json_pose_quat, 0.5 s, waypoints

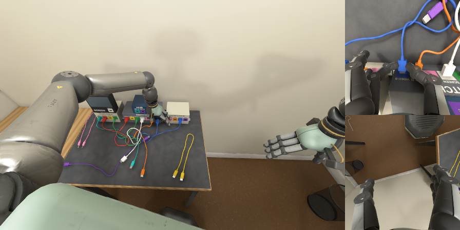R 423 -331 276, 0 0 -100, 0 100 0, 126, tips 0 -75 145, 23 74 147, 0 74 147, -23 74 147. L 615 249 54, 4 -7 -100, -15 99 -7, 13, tips 0 15 143, 23 -78 145, 0 -15 146, -23 -79 144. Base. Camera 128 19 701, 65 17 -74, 25 -97 0
{"right": {"position": [0.423, -0.331, 0.276], "rotation": [0.001, 0.000, -1.000, 0.000], "gripper": 0.126, "thumb": [0.000, -0.075, 0.145], "index": [0.023, 0.074, 0.147], "middle": [0.000, 0.074, 0.147], "ring": [-0.023, 0.074, 0.147]}, "left": {"position": [0.615, 0.249, 0.054], "rotation": [0.018, -0.074, 0.996, -0.036], "gripper": 0.013, "thumb": [0.000, 0.015, 0.143], "index": [0.023, -0.078, 0.145], "middle": [0.000, -0.015, 0.146], "ring": [-0.023, -0.079, 0.144]}, "base": [0.000, 0.000, 0.000]}

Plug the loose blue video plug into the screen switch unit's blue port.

{"right": {"position": [0.424, -0.331, 0.275]}, "left": {"position": [0.616, 0.248, 0.055], "rotation": [0.011, -0.119, 0.992, -0.045], "gripper": 0.000, "thumb": [0.000, -0.018, 0.123], "middle": [0.000, 0.034, 0.108], "ring": [-0.023, -0.077, 0.145]}}
